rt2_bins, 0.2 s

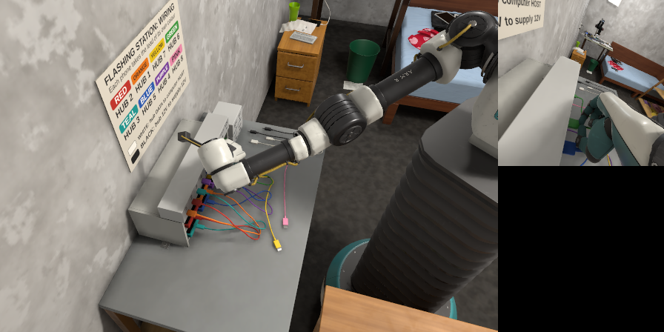R 486 -515 943, 7 -22 -97, -91 -41 3, 0, tips 14 38 106, 19 51 108, 7 44 69, -10 41 62, -21 40 55. Base. Camera 863 90 1768, -40 -51 -76, -78 62 0

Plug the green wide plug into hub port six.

0 129 127 128 128 128 128 255 128 129 128 128 127 127 128 128 128 128 129 127 128 128 128 128 128 128
